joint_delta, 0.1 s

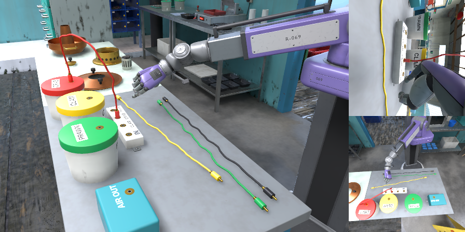R joints 52 76 94 48 -32 -120, 547 -524 85, 25 -68 -69, 94 34 0, 12, tips 15 26 122, 15 69 123, 7 36 86, -8 32 78, -18 32 71. Torso joints 697. Base. Camera 1045 359 521, -54 -70 -47, -80 61 0

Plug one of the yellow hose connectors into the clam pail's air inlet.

R514494535443555578501t500500500i500500500m500500500r500500499l500500500 B500500500
